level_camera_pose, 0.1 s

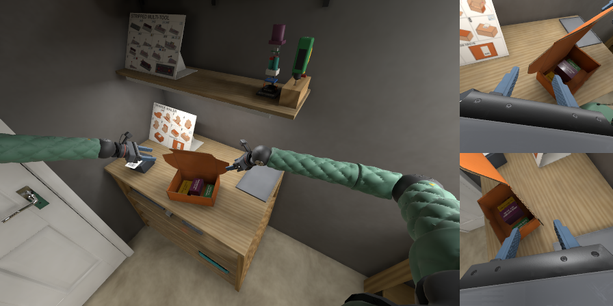R 16 634 626, -58 69 43, 61 3 79, 65. L -410 602 669, 67 58 46, 51 9 -85, 65. Base. Camera 853, 0 66 75, 100 0 0
R504658406442569543561503579065 L397651417567558546551509415065 B500500500

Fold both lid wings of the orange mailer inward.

R504659406441569543561503579065 L399657420570564532537507407065
